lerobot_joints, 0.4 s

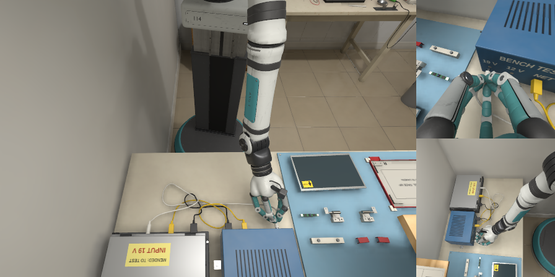R joints -23 72 92 -15 -33 154, 680 305 860, 63 42 -65, -17 -75 -64, 7, tips 0 -11 146, 10 -4 146, 7 8 146, -5 12 147, -11 -5 147. Torso joints 860. Base. Camera 878 130 1525, -55 -11 -82, -20 98 0
{"j1.pos": -23.2, "j2.pos": 71.6, "j3.pos": 91.7, "j4.pos": -14.9, "j5.pos": -33.1, "j6.pos": 153.6, "grip.pos": 4, "thumb_x.pos": 0.0, "thumb_y.pos": -10.8, "thumb_z.pos": 146.0, "index_x.pos": 10.0, "index_y.pos": -3.6, "index_z.pos": 145.6, "middle_x.pos": 6.8, "middle_y.pos": 8.3, "middle_z.pos": 146.1, "ring_x.pos": -4.9, "ring_y.pos": 11.9, "ring_z.pos": 146.6, "little_x.pos": -10.9, "little_y.pos": -5.3, "little_z.pos": 146.6, "t1.pos": 859.8, "forward.pos": 0.0, "left.pos": 0.0, "turn_left.pos": 0.0}

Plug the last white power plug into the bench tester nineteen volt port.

{"j1.pos": -23.0, "j2.pos": 72.0, "j3.pos": 90.1, "j4.pos": -15.5, "j5.pos": -32.0, "j6.pos": 154.3, "grip.pos": 0, "thumb_x.pos": 0.0, "thumb_y.pos": -5.8, "thumb_z.pos": 144.1, "index_x.pos": 4.4, "index_y.pos": -2.0, "index_z.pos": 142.8, "middle_x.pos": 2.3, "middle_y.pos": 3.5, "middle_z.pos": 142.5, "ring_x.pos": -2.8, "ring_y.pos": 3.3, "ring_z.pos": 142.4, "little_x.pos": -2.8, "little_y.pos": -0.4, "little_z.pos": 142.6, "t1.pos": 859.8, "forward.pos": 0.1, "left.pos": 0.0, "turn_left.pos": 0.0}
